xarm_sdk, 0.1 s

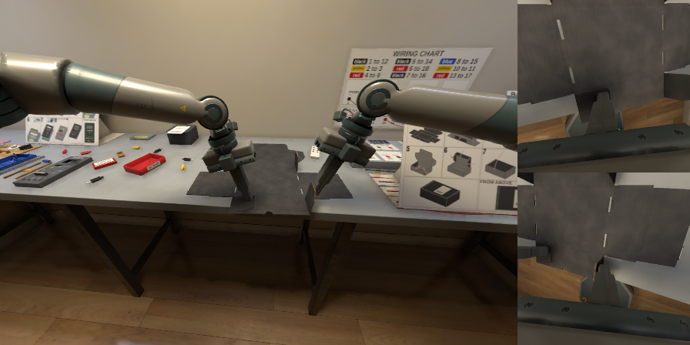R 542 -167 55, 1 32 -95, -4 -95 -32, 0. L 550 32 23, -1 -31 -95, -4 -95 31, 0. Base. Head 0 32. Camera 143 -1 363, 85 0 -53, 0 -100 0
right.set_servo_cartesian([542.0, -166.7, 55.2, -161.2, -0.1, -2.4])
right.set_gripper_position(0)
left.set_servo_cartesian([549.6, 31.7, 23.0, 162.2, 0.1, -2.6])
left.set_gripper_position(0)
base.move(0.0, 0.0, 0.0)
head.move(0.0, 31.9)

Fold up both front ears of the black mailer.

right.set_servo_cartesian([544.1, -116.0, 44.3, -161.9, 0.0, -2.4])
left.set_servo_cartesian([549.7, 32.6, 19.2, 162.1, 0.2, -2.5])
base.move(-0.1, -0.1, 0.0)
